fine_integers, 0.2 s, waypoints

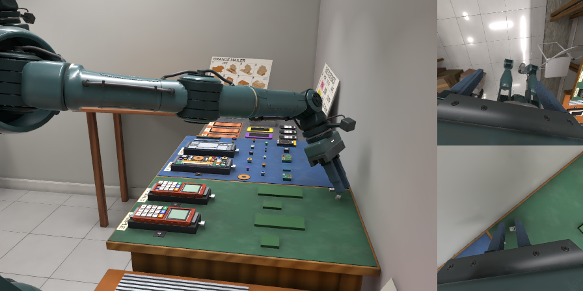R 492 -705 35, -7 -50 -86, -99 14 0, 22. L 313 162 269, 0 0 -100, 0 -100 0, 110. Base. Camera -349 -828 428, 83 44 -34, 47 -88 0
49240,-70540,3539,17697,-20400,4822,2167,31327,16181,26933,31407,26,3,11000,0,0,0

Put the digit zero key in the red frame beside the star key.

49311,-70501,3384,17724,-20357,4839,2167,31333,16187,26921,31405,28,-4,11000,-2,-1,4
